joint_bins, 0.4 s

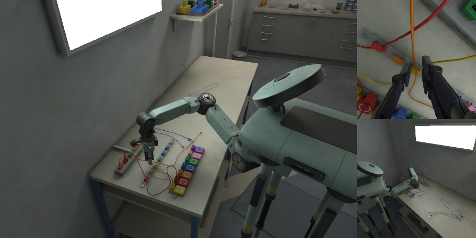R joints 23 110 -82 102 -69 94 27, 641 246 920, 1 0 -100, 81 -59 1, 21. Torso joints 586. Base. Camera -64 833 1810, 53 -62 -57, -76 -65 -1

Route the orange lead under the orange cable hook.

128 128 128 128 128 128 128 0 128 128 128 128
